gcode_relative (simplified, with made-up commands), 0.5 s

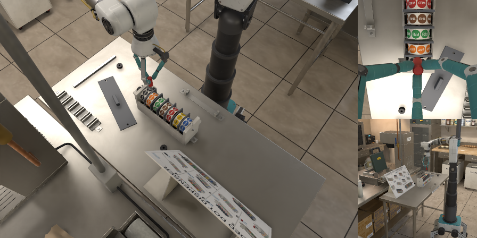R 366 -151 212, 1 1 -100, 75 -66 0, 12, tips 0 -12 199, 12 7 199, -11 6 199. Base. Camera 842 220 998, -43 -23 -88, -49 87 1

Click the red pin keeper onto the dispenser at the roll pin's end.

G91 G1 X-10.6 Y-63.3 Z-75.5 A-0.2 B0.2 C0.0 S0.0
